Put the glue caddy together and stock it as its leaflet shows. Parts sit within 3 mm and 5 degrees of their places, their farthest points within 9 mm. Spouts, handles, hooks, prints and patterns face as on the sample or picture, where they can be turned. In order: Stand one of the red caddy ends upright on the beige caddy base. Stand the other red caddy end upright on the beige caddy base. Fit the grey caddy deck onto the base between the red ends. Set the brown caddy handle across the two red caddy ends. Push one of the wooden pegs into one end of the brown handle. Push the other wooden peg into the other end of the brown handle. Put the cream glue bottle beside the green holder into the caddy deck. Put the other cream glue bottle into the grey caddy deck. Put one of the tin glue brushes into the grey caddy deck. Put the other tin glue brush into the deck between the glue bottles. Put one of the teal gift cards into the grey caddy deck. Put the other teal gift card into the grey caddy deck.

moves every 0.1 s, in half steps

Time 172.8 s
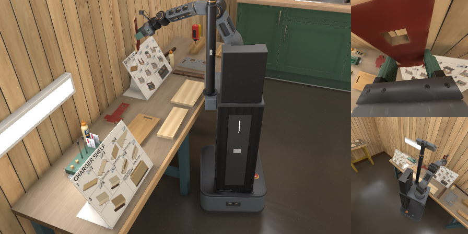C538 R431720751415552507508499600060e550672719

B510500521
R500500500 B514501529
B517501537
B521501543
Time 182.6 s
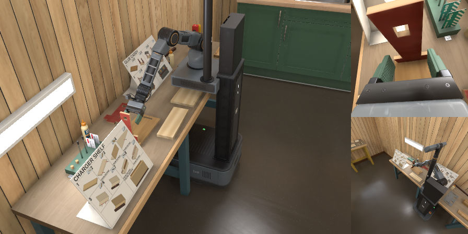C538 R426791625463550421410500543073e482707711

R512478521
R506488511
hold
hold
hold
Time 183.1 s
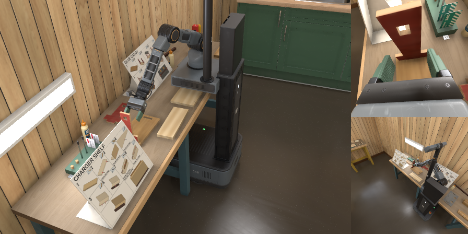C538 R427788627463550422409500543073e483703713

R497502505502494506508
R496502511506488511500
R492502519507482515500
R491500523509478521500
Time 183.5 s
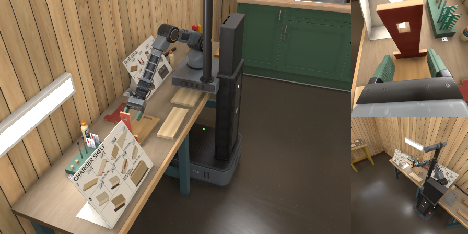C538 R426789629466550420407492535076e482703714

R489504527512476524500
R489504527510474525500
R489504527510472525500
R489504530512472524500
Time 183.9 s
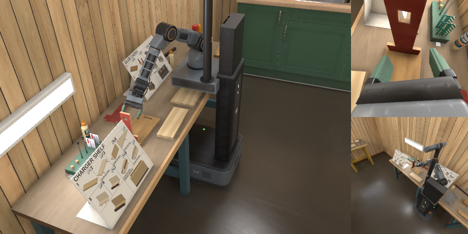C538 R424789635472550419405473516081e479702717

R489502530512472524500
R489502530512472524500
R489504530512472524500
R489504530512474524500
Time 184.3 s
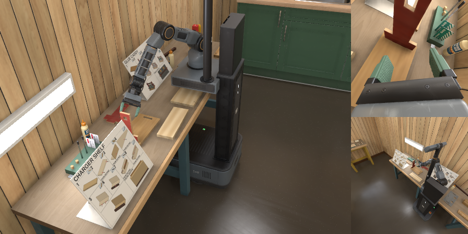C538 R421790642479553418411455494081e476702721

R489504530512474524500
R489504530512472524500
R489504530510472525500
R489504530509472524500
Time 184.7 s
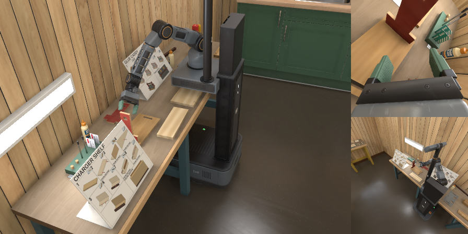C538 R419791648485557419424442473081e473702725

R489504530511472522500
R489502530512472524500
R489504530512472524500
R489504530512472524500
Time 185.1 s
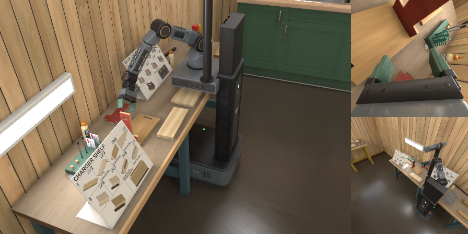C538 R416792654491561422442433454081e471702728

R487504531512472524500
R487502531512472524500
R487504531513472523500
R487504531513472523500
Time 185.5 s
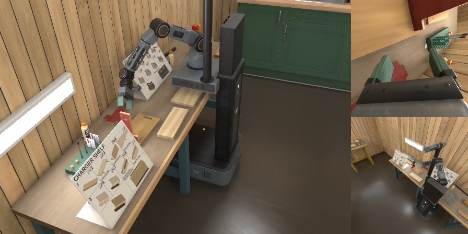C538 R414793660495566425463429440081e469702731

R487506531511472522500
R489504530511472522500
R487504531513472523500
R487504531513472523500
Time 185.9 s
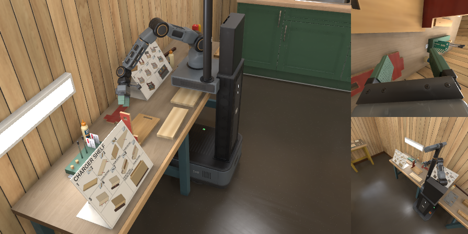C538 R411794668498573432492432427081e468702733

R487506531512472524500
R486506530512472524500
R484504528513472523500
R486504530513472523500
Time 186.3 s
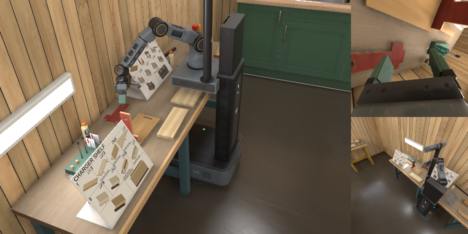C538 R407795674499579439519440422081e467702735

R486506530512472521500
R486506530512472521500
R486508527513472523500
R485508526513472523500
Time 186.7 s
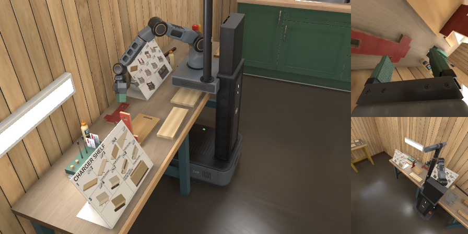C538 R404796680497584446544452424081e466702736

R486510524512470521500
R486512524512470521500
R488512523513472523500
R487512521515472521500
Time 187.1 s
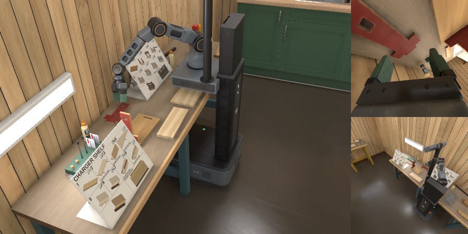C538 R401799685494588453566468432081e465702737

R487516519514470520500
R486520514512470521500
R488522510512470521500
R491524508511472520500
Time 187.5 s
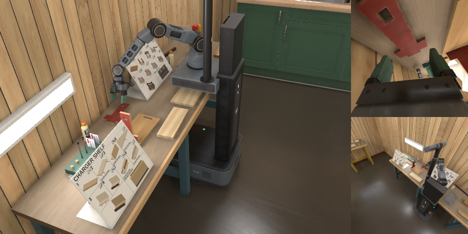C538 R398802688490591460583486446081e464704737

R493526504511474517500
R494524499510478515500
R497520497507484512500
R499514498504488507500
